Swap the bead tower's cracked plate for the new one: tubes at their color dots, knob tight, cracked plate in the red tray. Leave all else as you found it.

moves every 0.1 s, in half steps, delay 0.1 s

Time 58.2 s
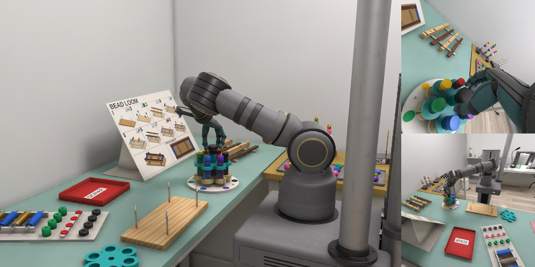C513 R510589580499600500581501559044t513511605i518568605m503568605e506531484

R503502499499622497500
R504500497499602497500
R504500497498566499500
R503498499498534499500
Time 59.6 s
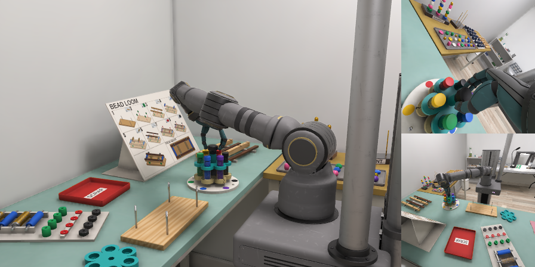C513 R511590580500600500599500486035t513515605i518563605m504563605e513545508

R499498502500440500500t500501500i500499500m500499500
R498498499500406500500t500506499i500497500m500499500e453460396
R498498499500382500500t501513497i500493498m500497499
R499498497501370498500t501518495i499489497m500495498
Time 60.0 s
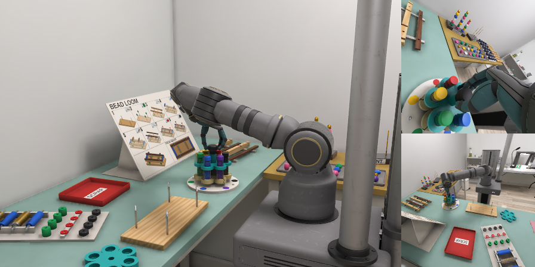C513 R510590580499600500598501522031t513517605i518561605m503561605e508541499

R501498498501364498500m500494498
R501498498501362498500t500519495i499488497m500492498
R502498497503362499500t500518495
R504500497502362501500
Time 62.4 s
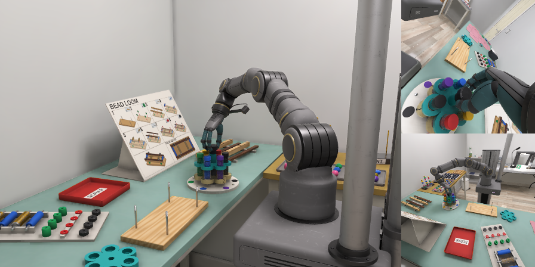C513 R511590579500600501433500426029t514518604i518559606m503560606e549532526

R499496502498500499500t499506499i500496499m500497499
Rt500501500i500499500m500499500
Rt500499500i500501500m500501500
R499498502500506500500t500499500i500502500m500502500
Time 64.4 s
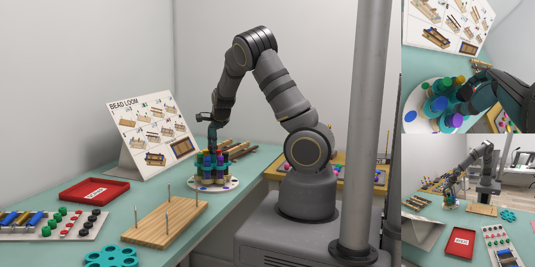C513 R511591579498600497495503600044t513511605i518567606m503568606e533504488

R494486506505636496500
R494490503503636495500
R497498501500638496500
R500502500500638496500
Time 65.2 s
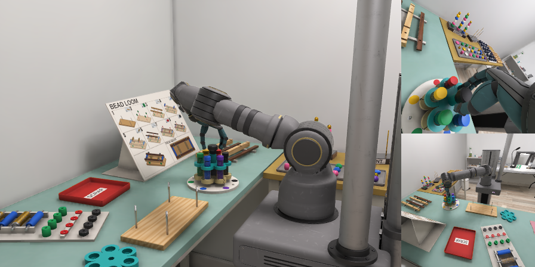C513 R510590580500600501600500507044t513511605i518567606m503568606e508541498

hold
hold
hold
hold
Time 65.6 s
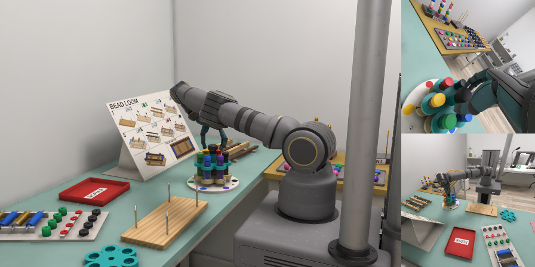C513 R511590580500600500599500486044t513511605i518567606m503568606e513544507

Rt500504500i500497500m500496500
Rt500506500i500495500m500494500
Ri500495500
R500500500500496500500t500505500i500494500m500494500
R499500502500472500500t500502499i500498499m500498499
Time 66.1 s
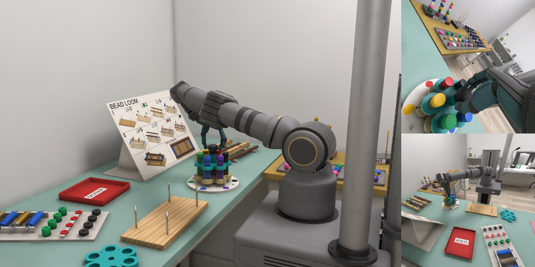C513 R511590580500600500599500486036t513515605i518564606m503563606e513544508

R499500502500442500500t500507499i500495499m500498499
R498498499502408501500t501513497i500493498m500497498e452460398
R498498499502384501500i500492499m500496499
R501498498503370499500t501513497i500492498
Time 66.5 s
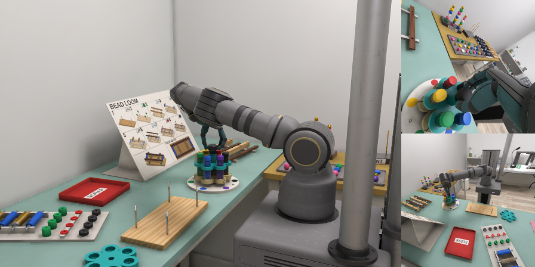C513 R510590580499600500599501513030t513518604i518560605m503561605e508541499

R501498498501364498500t500514497i500491498m500495499
R501498498501362498500t501516496i500490498
R501498498501362498500t500517496m501495499
R504500497503362499500t500519495i499488497m501493498
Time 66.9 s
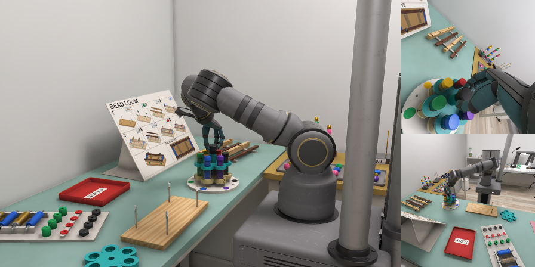C513 R510590580499600499562501578029t514518604i518559605m503560605e508527482

R504502497502364501500
R501500498502376501500t500517495i499489497
R501496498503390499500
R502496501504398500500t499516496e625468563
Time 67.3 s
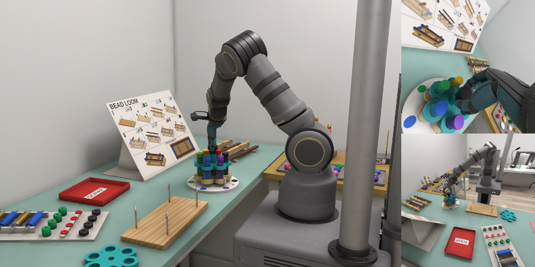C513 R510590579500600498489502599028t514519604i518560605m504560605e530506487

R502494501502394501500
R502494501501384503500t499517496i499487497
R501494503501374503500
R503494504500368504500
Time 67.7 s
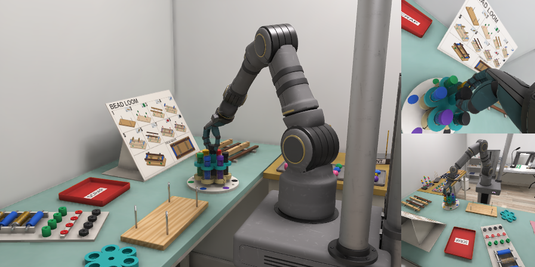C513 R510590579502600499433502574029t514519604i518560605m504561605e548502497

R503494504500364504500
R503496504498362503500t500517496i500490498
R503496504499362502500t500516496i500491498m500495499
R504496505499364502500t500515497i500493498m500496499
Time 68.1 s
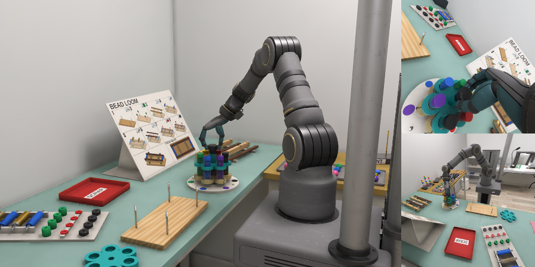C513 R510590579501600501400501506029t513518605i518559605m504559605e553510511

R505496503499378502500t499513497
R503496502497396501500t498512498i499494499m500497499
R503496502497430501500t498511498i499494499
hold
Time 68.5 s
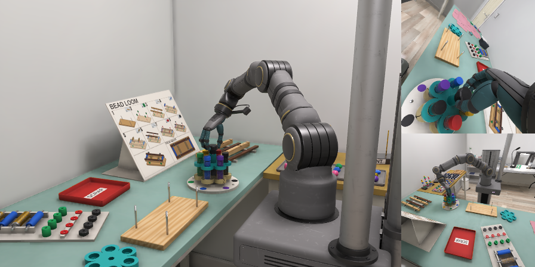C513 R511590579500600501422501438029t514518605i518559605m503560605e550527524

hold
Rt497510498
R502496501500500500500t497509498i499494499
hold
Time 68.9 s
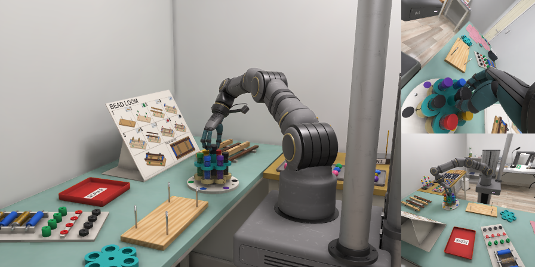C513 R511590579500600500433500426029t514518605i518560605m503560605e548532526

hold
Rt498508498i500495499m501497499
Rt499505499i500497499m500498499
R499496502t500501500i500499500m500499500
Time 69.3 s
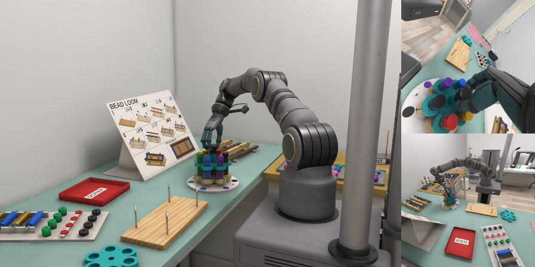C513 R511590579500600500433500426030t513518605i518560606m503560605e548532526

Rt500499500i500501500m500501500
Rt500498500i500502500m500502500
R500498500500514500500t500498500i500502500m500502500
R500500500500540500500t500497500i500503500m500503500
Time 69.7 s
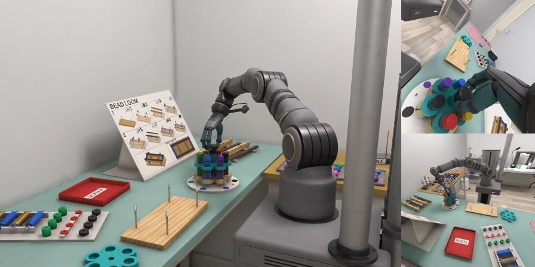C513 R511589579500600500433500426033t514516605i518562606m503562606e548532526

R500500500500574500500t500495500i500506500m500506500
R500498500500604500500t499496500m500505500
R500498500500624500500
R498498499499632502500
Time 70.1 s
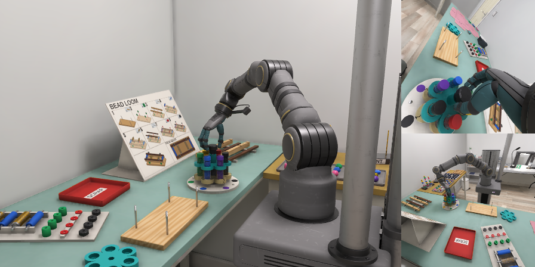C513 R510590579500600501412500453042t513512605i518567606m503567606e552522521

R501500498499636502500
R501500498499636502500
R501500498500636500500
R500502500498632499500
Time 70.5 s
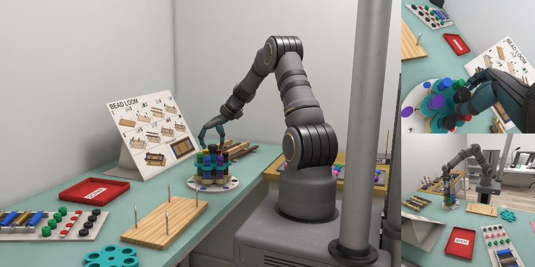C513 R510589579500600500404500529044t513511605i518568606m503568606e554507507

R499502502500626500500
R498502503500614500500
R496500503502606501500e393510434
R496500503501606498500
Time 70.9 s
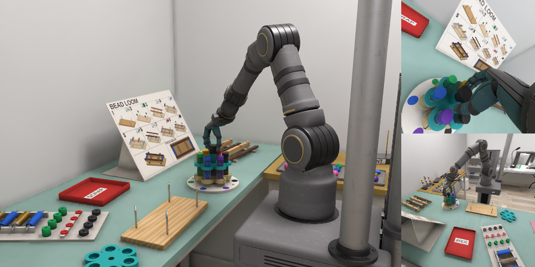C513 R511590579500600498449502586044t513511605i518568606m503568606e546502495

R498498503502616497500
R497490505503626495500
R496486507505634496500
R494488506505636496500
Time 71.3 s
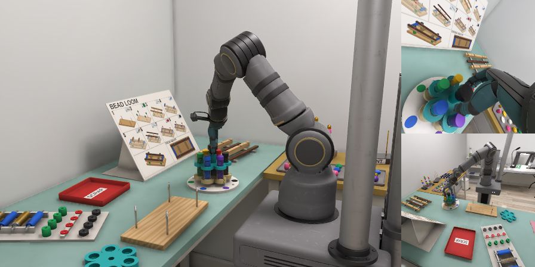C513 R511591579499600497513503599044t513511605i518568606m503568606e522510484

R496494503503636495500
R497500501500638496500
R500502500499638497500
R503502499499630497500
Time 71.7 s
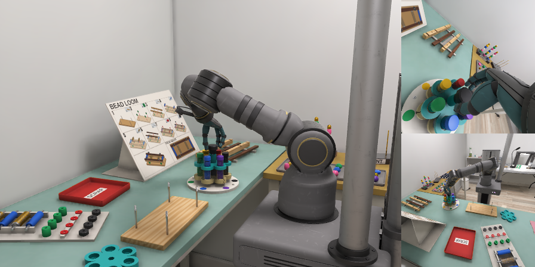C513 R510589580499600500580501561044t513511605i518568606m503568606e506532485

R504502500499616497500
R505500498498588499500
R504500497498552499500
hold
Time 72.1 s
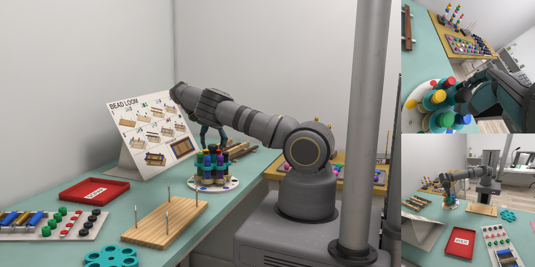C513 R511589580500600500600500496044t513511605i518568606m503568606e511543504

R500498500
R502498501500502500500
hold
hold
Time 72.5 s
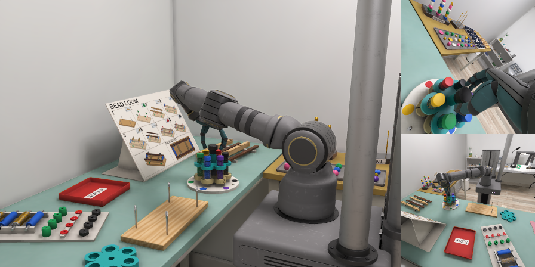C513 R511589580501600500599499486044t513511605i518568606m503568606e513544508

R499500502t500504500i500498500m500497500
Rt500506500i500495500m500494500
Rt500506500
R500500500499496502500t500505500i500495500m500494500
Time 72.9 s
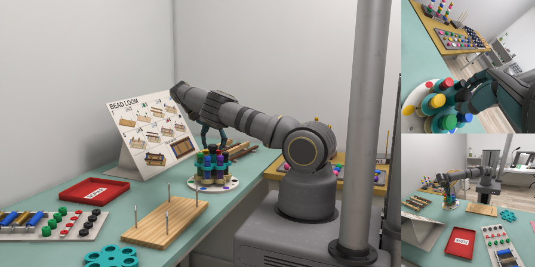C513 R511589580501600500599499486037t513515605i518565606m503564606e513544508

R500500500499472502500t500501500i500499500m500499500
R500500500502440501500t500505499i500497499m500499499e457476428
R498498499502406501500t501512497i499493498m500497498
R499498497503382499500t501519495i499489497m500494498
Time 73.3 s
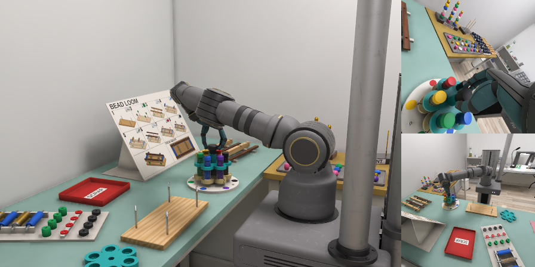C513 R510590580499600500600501506032t514517605i518561605m503562605e510542504

R499496497501368498500t500517496
R502496497501364498500t500517496i500489498m500492499
R502498497501362498500m501493498
R502498497503362499500
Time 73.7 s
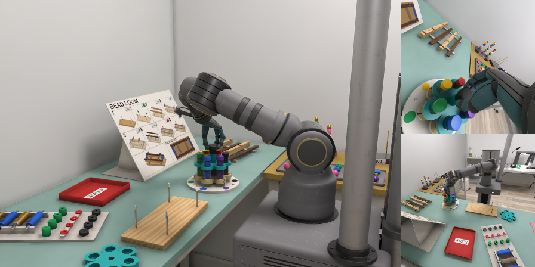C513 R510590580499600499570501572028t515519604i518559605m503560605e506531485

R502500497503362499500t499517495i500491498
R504502497502364501500t498516496i499492498
R502498497503376499500t497515496i499493498m500495499
R503496499504388500500i499492498e651438566
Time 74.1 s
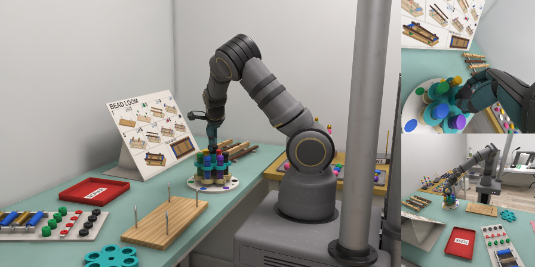C513 R510590579500600498498502600028t516519604i518559605m504560605e523510484

R503496499504396500500t497516496i499490498m500494499
R503494502502392501500t497516496m500493498
R503494502502384501500i500489498
R503494504501374503500
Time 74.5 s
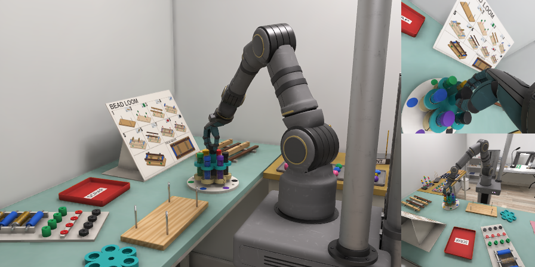C513 R510590579501600499440502580028t515520604i518560605m503561605e545502495

R503494504503368504500
R503494504501364503500
R503496504501362503500t498514496i499492498m501494498
R503496504499362502500t498513497i499494499
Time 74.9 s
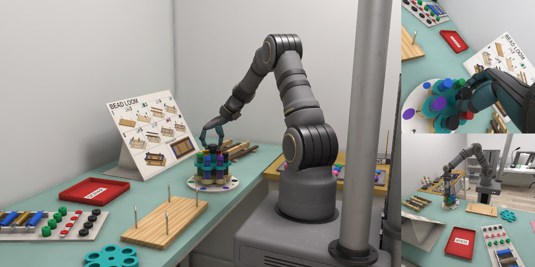C513 R510590578501600500401501516028t514519604i519559605m503560605e553507507

R502496505499364502500t498512497i499495499m500496499
R504496505499376502500
R503496504499394502500t497512497
R501496503500428500500
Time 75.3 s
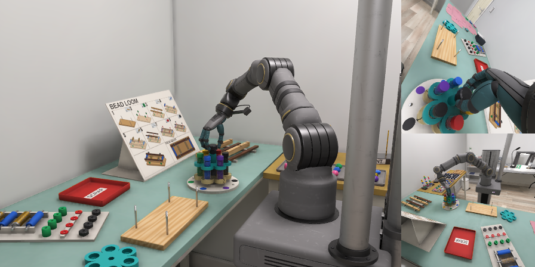C513 R511590579500600500417500444029t515519604i518559605m503561605e551523521

hold
hold
R499496502
hold
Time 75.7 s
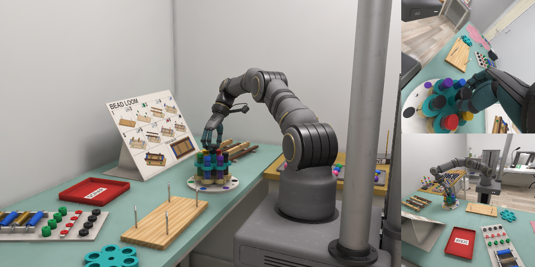C513 R511590579500600500433500426029t514519604i518560605m503561605e549532526

hold
Rt498507499i500496499m500497499
Rt500501500i500499500m500499500
Rt500499500i500501500m500501500
R498496503500504500500t500498500i500502500m500502500
R499496502500528500500t499498500i500502500m500502500
R497498501499560502500t499497500i500503500m500503500
R498498499499594502500t499495500i499506500m500505500
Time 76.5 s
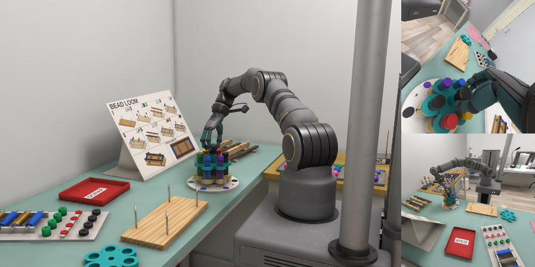C513 R511589579500600500430500429033t515516604i519562605m503563606e549531526

R498498499500618500500e522394428
R498498499500630500500
R500498500500636500500t499498500i500501500
R501500498500638500500
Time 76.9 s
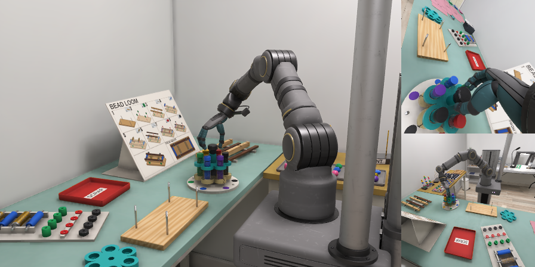C513 R510589579500600500402500481043t514512604i518568605m503568606e553515516

R503500499500636500500
R501500498500632500500
R500502500500628500500
R499502502500620500500
